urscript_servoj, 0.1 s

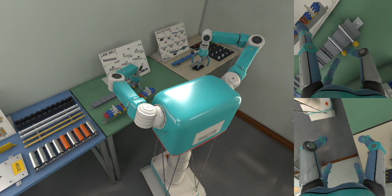R joints 116 92 -99 117 114 -89 99, 374 -362 249, -1 -2 -100, 58 -81 1, 96, tips 0 -55 123, 55 0 123, 0 54 123, -55 0 123. L joints 87 28 -84 68 -98 74 -18, 583 99 48, 21 5 -98, 22 -97 0, 28, tips 0 20 123, 93 0 111, 0 -21 124, -96 0 109. Torso joints 441. Base. Camera -410 527 951, 63 -35 -70, -47 -88 2
servoj([2.0209, 1.6000, -1.7313, 2.0419, 1.9948, -1.5507, 1.7210]) # right
rq_move(61) # right
set_thumb([0.000, -0.055, 0.123]) # right
set_index([0.055, 0.000, 0.123]) # right
set_middle([0.000, 0.054, 0.123]) # right
set_ring([-0.055, 0.000, 0.123]) # right
servoj([1.5140, 0.4837, -1.4687, 1.1790, -1.7184, 1.2969, -0.3125]) # left
rq_move(199) # left
set_thumb([0.000, 0.020, 0.123]) # left
set_index([0.093, 0.000, 0.111]) # left
set_middle([0.000, -0.021, 0.124]) # left
set_ring([-0.096, 0.000, 0.109]) # left
set_torso([0.441])
set_base([0.000, 0.000, 0.0000])

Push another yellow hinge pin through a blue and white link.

rq_move(60) # right
servoj([1.5029, 0.4816, -1.4748, 1.1857, -1.7280, 1.2865, -0.3025]) # left
set_thumb([0.000, 0.021, 0.123]) # left
set_index([0.096, 0.000, 0.108]) # left
set_middle([0.000, -0.021, 0.123]) # left
